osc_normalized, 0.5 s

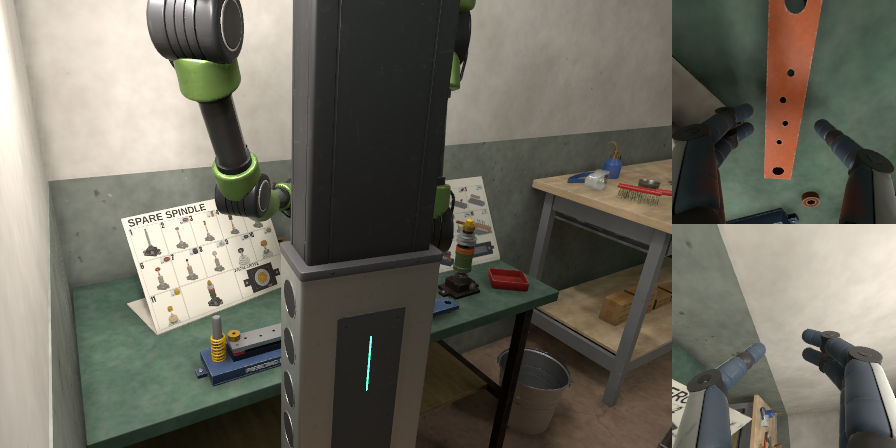R 512 -355 1201, 96 -29 5, -4 1 100, 40, tips 0 -29 145, 12 28 146, -12 28 146. L 467 -120 834, 0 0 -100, -37 -93 0, 67, tips 0 43 145, 12 -41 147, -12 -41 147. Base. Camera -771 319 1489, 86 -36 -37, -37 -93 4

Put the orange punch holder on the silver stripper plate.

[0.000, 0.000, 0.000, 0.000, 0.000, 0.000, 0.36, 0.000, 0.000, 0.000, 0.000, 0.000, 0.000, 0.000, 0.000, 0.000, 0.001, -0.002, -0.183, 0.000, 0.000, 0.000, -0.07, 0.000, 0.000, 0.000, 0.000, 0.000, 0.000, 0.000, 0.000, 0.000, 0.000, 0.000, 0.000]
